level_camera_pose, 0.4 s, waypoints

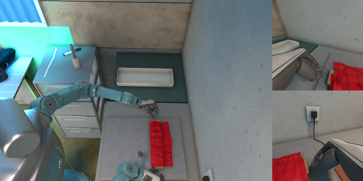R 120 1155 348, 43 77 46, 72 2 -70, 4, tips 16 33 124, 16 60 125, 6 43 75. L 117 1153 712, 45 78 -44, -69 -1 -72, 4, tips 15 -33 125, 15 -60 126, 7 -43 74. Camera 1194, 0 79 62, 100 0 0
R530789337543577546572502430004t500500500i500500500m500500500 L529788428545578456431499428004t500500500i500500500m500500500

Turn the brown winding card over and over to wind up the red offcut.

R530788337543577546572502430004i500501500 L529788428545578455430499428004t501501500
